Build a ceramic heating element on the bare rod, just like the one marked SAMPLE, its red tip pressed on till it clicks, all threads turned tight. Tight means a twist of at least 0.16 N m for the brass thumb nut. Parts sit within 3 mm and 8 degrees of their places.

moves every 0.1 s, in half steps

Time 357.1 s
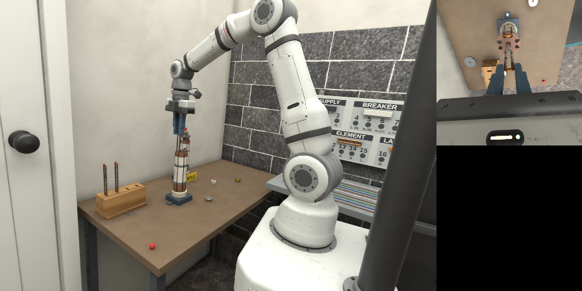C513 R465546467499600499581500441017e529453410

R500574500
R500560500
R500540500
R500520500
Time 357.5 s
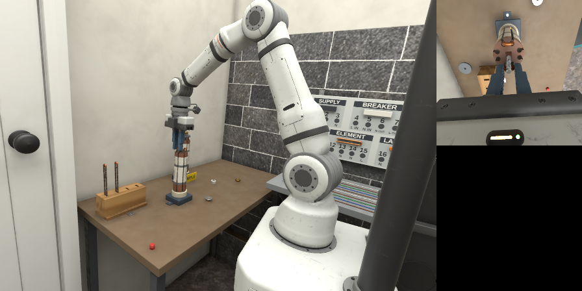C513 R465560467499600499581500441017e526456413

R502510500
R502506500
R500504500
hold
hold
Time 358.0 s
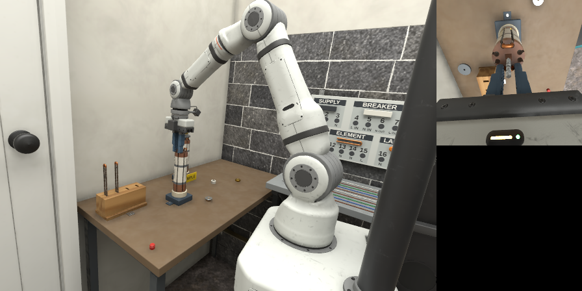C513 R465561467499600499581500441017e525456414

R500500500500500500512
hold
R500498500
R500494500
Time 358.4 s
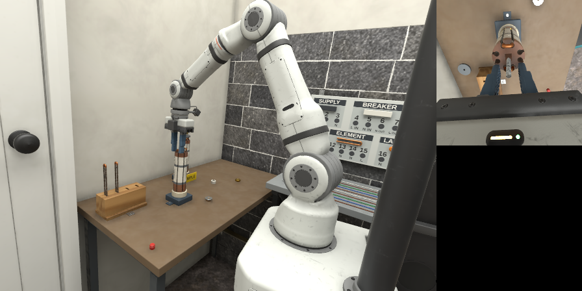C513 R465561467499600499581500441029e525456414

R500484500
R495474497
R473474484
R445480468
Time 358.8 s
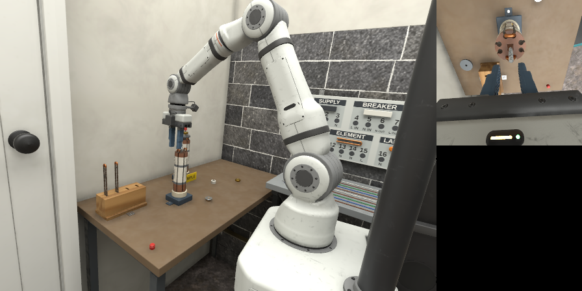C513 R461556465499600499581500441029e525455412

R423496457
R414510452500502498500
R412516452
R414518450
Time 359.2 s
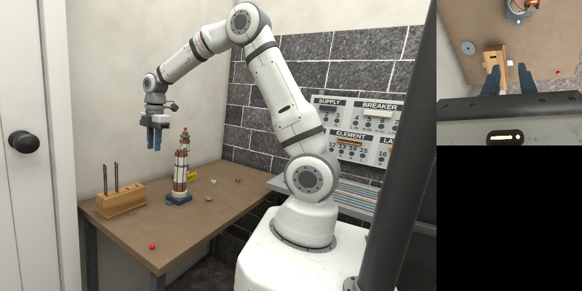C513 R442558455500600499580499440029e515459411

R414518450
R412516450502500502500
R414516452
R420516453500500500500
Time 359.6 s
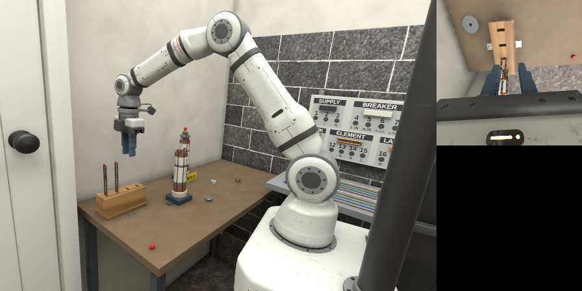C513 R423562444500600500580500440029e503466409

R438512464
R460508477
R482502490
hold
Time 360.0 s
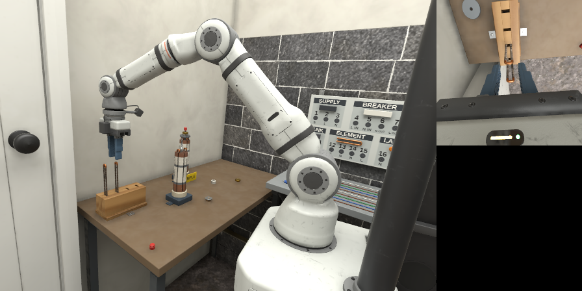C513 R416564440500600500580500440029e496471407

hold
hold
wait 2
R500512500
R500524500
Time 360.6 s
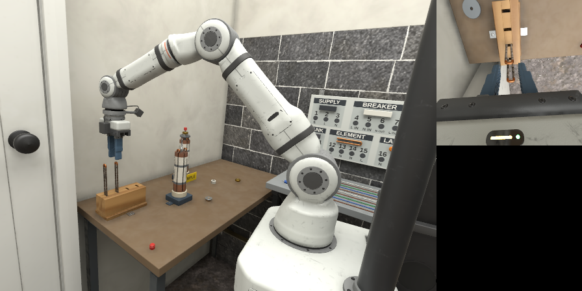C513 R416564440500600500580500440029e496472408

R502530500
R502526500
R500514500
R500504500
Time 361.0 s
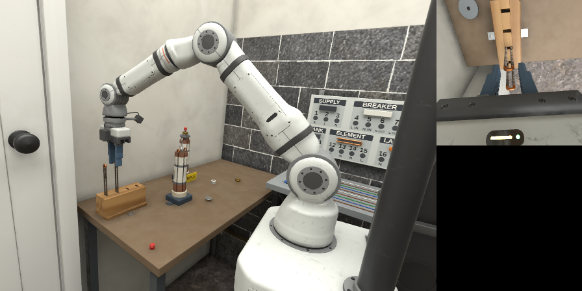C513 R416570440500600500580500440029e495473408

hold
hold
R500500500502500500483
hold
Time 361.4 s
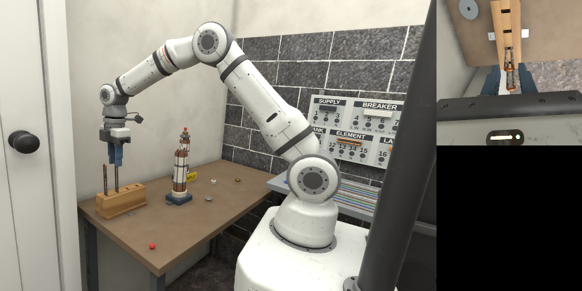C513 R416570440500600500580500440024e495473408

hold
hold
hold
hold
R500498500500500500493
R500498500500500500504
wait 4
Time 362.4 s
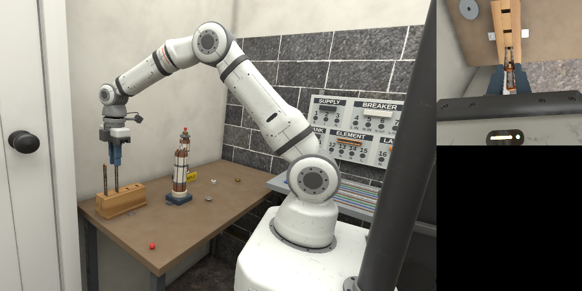C513 R416570440500600500580500440017e495473408

R500484500
R500462500
R502432500
R502408500
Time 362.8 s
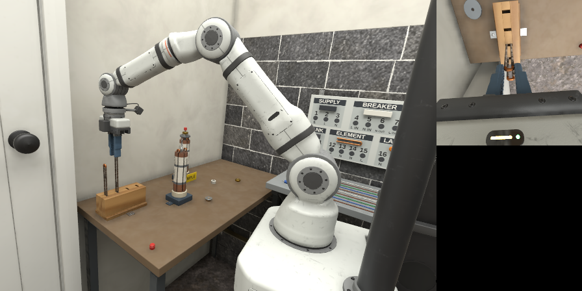C513 R416559440500600500580500440017e497471407

R500394500500502500500
R504396501498506500500
R514406510498516500500
R523418519500526500500
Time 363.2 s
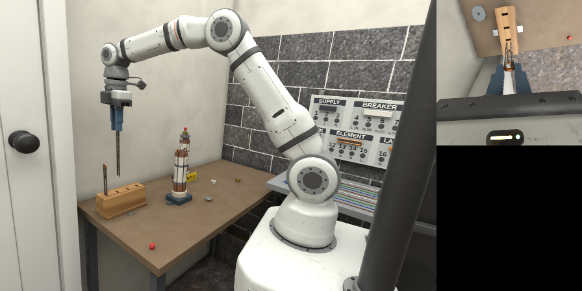C513 R418538441500600500574500433017e502466406

R529438522500534500500
R530458524500536498500
R532472524500536498500
R532478524500536500500
